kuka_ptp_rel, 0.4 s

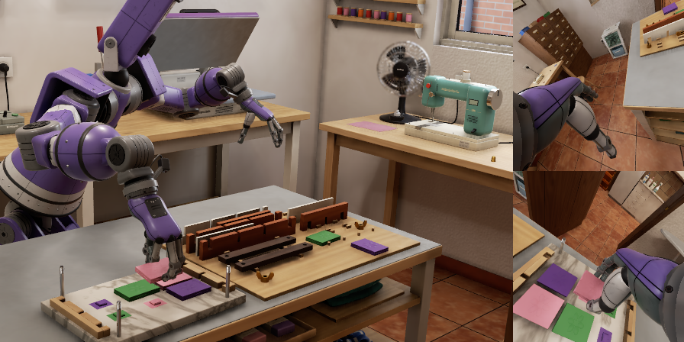R joints 98 83 -56 62 76 -70 13, 467 -666 96, -11 8 -99, 82 -56 -14, 47, tips 15 14 124, 24 76 125, 7 76 125, -10 43 55. L joints 58 70 -8 131 63 -89 41, 455 301 122, 0 0 -100, -100 0 0, 96, tips 15 12 123, 21 -106 124, 4 -106 125, -13 -107 122. Torso joints 361. Base. Camera 890 -1899 654, -19 94 -27, 98 21 4

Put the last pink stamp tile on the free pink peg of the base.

R: PTP_REL {A1 -4.69, A2 0.55, A3 -1.59, A4 -0.25, A5 2.61, A6 5.71, A7 -0.16}
R: GRIP(32.2)
L: PTP_REL {A1 -0.06, A2 0.06, A3 0.08, A4 0.10, A5 0.03, A6 0.00, A7 0.07}
